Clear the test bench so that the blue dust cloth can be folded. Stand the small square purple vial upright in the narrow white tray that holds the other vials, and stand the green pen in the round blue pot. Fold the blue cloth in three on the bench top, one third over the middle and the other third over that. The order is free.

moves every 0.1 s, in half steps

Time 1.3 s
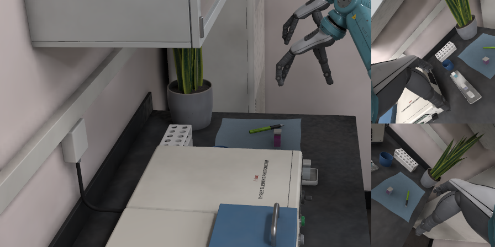C525 R582645704500600500402500520096t515488623i521606624m504606625e637625759 L564640612500600500598500480096t515512623i521394624m504394625e606633549

Lm500501500
L498510512498500500500t500494501i500506501m500506500
L496524532496500500500t500489501i500511501m500512500
L491542556494500502500t500488501i500512501m500512500
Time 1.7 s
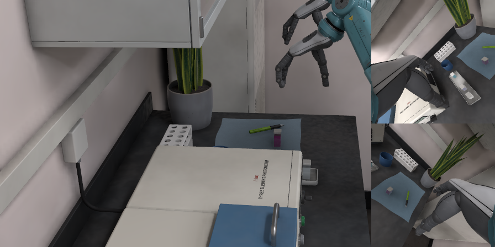C525 R582645704500600500402500520096t515488623i521606624m504606625e637625759 L564643616500600498598500480086t515504624i521403626m504402625e605633551

L489556574492500502500t500487500i500512500m500512500
L487566586490500502500t500488500i500511500m500512500
L487570590488500502500t500488500i500511500m500512500e461490568
L487570592488500504500t500488500i500511500m500512500e463490574
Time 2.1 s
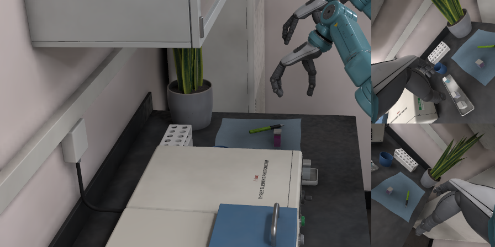C525 R582645704500600500402500520096t515488623i521606624m504606625e637625759 L561657633499599490598499481057t515489624i521417626m504417625e597632562

L487570592490500504500t500494500i500503500m500501500e463496580
L487570590490500502500t501482498i500511499m500505499e465500586
L487570590490500502500t500499500i500503500m500503500
L487568590490500504500t500493499i500507499m500505499
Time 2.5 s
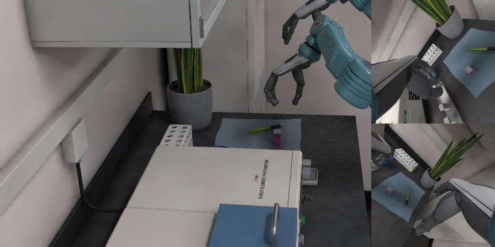C525 R582645704500600500402500520096t515488623i521606624m504606625e637625759 L558672652497598482598500481040t516479624i521426625m504423625e590632580

L487570590490500504500t499506500i500498500m500501500
L487574584492500502500t500504500
L489576574492502502500
L493568552494502502500e491524562
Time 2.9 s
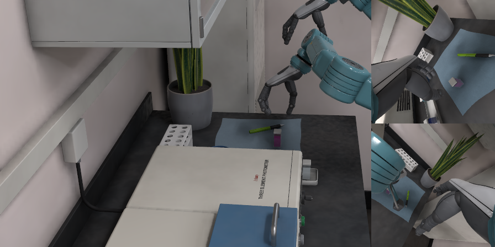C525 R582645704500600500402500520096t515488623i521606624m504606625e637625759 L556687668495597475598499480044t515482624i521424625m504423625e585637600

L496554526
L498534508
L500516500
L502506500
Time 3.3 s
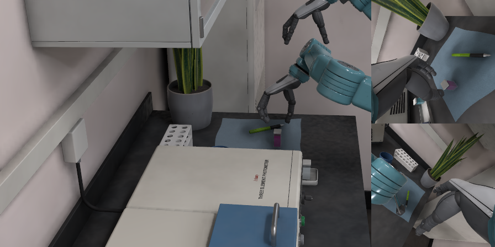C525 R582645704500600500402500520096t515488623i521606624m504606625e637625759 L555693670495597475598500480044t515483624i521424625m504423625e584640604

hold
hold
hold
L500502500
L500516500
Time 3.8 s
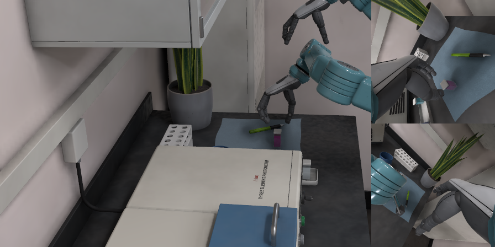C525 R582645704500600500402500520096t515488623i521606624m504606625e636625759 L555694670495597475598500480044t515483624i521424625m504423625e584640604

L498532498
L498540498
L500540500500498502500
L500536500
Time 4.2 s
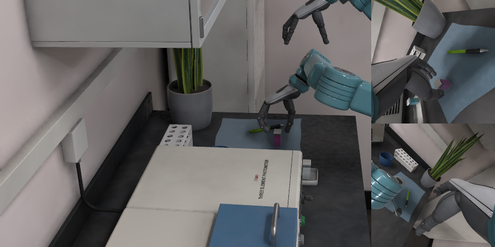C525 R582645704500600500402500520096t515488623i521606624m504606625e636625759 L555702670494597475598501481044t515483624i521424625m504423625e583644604

L500532500500500500500
L500520500
hold
hold
Lt500497500i500502500m500502500
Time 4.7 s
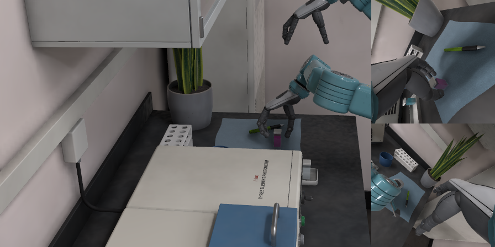C525 R582645704500600500402500520096t515488623i521606624m504606625e636625759 L555705670495597475598500480044t515483624i521424625m504423625e582646605

Lt500495500i500505500m500504500
hold
Lt500496500i500505500m500504500
Lt500497500i500504500m500504500
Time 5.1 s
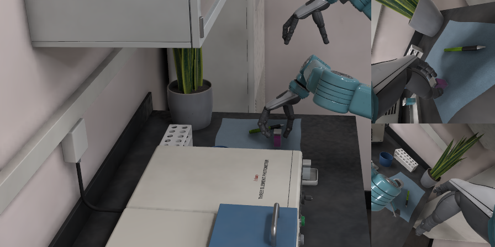C525 R582645704500600500402500520096t515488623i521606624m504606625e636625759 L555705670495597475598500480034t516478624i521430625m504428625e582646605

Lt500497500i500504500m500504500
Lt500497500i500504500m500504500
Lt499497500i500504500m500504500
Lt499497500i500504500m500504500
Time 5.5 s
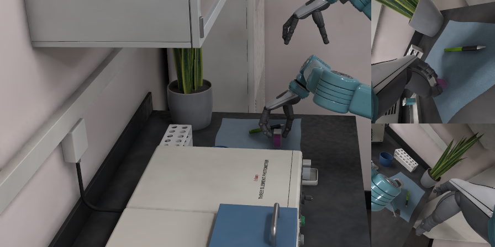C525 R582645704500600500402500520096t515488623i521606624m504606625e636625759 L555705670495597475598500481025t515474624i521435625m504433625e582646605

Lt500497500i500505500m500504500
Lt500496500i500505500m500504500
Lt500496500i500505500m500504500
Lt500501500i500499500m500504500
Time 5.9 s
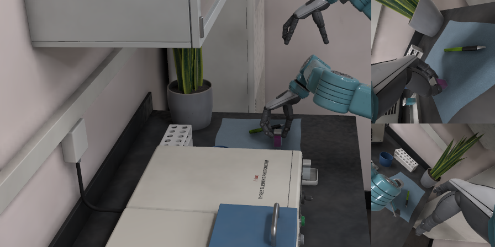C525 R582645704500600500402500520096t515488623i521606624m504606625e636625759 L555705670495597475598500481020t515472625i521439626m504437625e582646605

Lt500499499i500502499m500499500
Lt501493498i500505498m500500499
Lt501487497i500508498m500501499
L500498500t501486497i499509498m500504499
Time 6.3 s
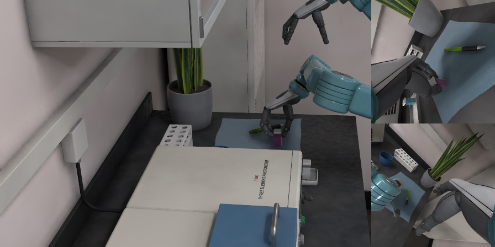C525 R582645704500600500402500520096t515488623i521606624m504606625e636625759 L555705670495597475598500481018t515471624i521439625m504437625e582646605

L500484500
L500466500i499509497e508478498
L500450500e512468496
L500444500
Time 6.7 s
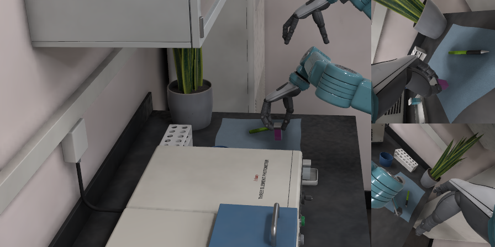C525 R582644704500600500402500520096t515488623i521606624m504606625e637625759 L555698670494597475598501480018t515471624i521439626m504438625e583642604

L500454500
L500468500
L500482500
L500492500
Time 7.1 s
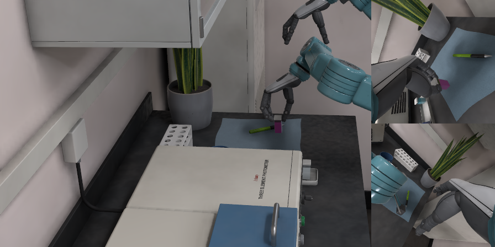C525 R582645704500600500402500520096t515488623i521606624m504606625e637625759 L555692670495597475598500480018t515471624i521439625m504438625e585639604

hold
hold
hold
L498500490500508500500
L496498478500518500500
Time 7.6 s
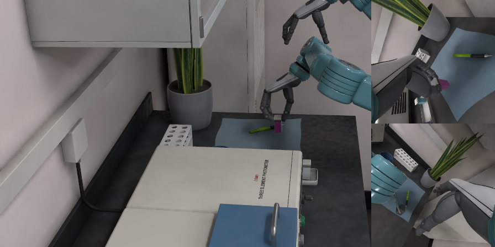C525 R582645704500600499402500520096t515488623i521606624m504606625e637625759 L555692670494597475598500479018t515471624i521439625m504438625e585639603

L494498466500526500500
L492498460500534500500
L492498456500538500500
L493496452500538500500
